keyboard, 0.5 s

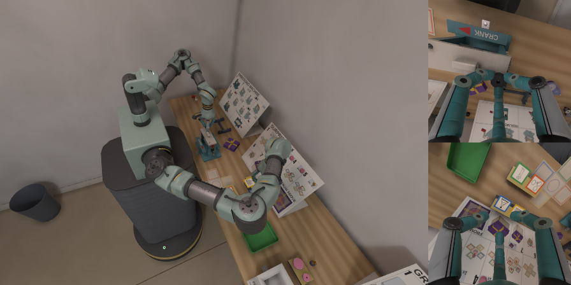R 261 788 468, 0 100 0, -39 0 92, 44, tips 0 -30 146, 26 15 147, -26 15 147. L -5 854 892, 1 100 0, -91 0 42, 19, tips 0 16 145, 19 -8 146, -13 -10 145. Base. Camera 1008, 3 75 66, 100 -4 0

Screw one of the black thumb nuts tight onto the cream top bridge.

L> thumb 0 28 16 index 38 -21 30 middle -33 -17 27
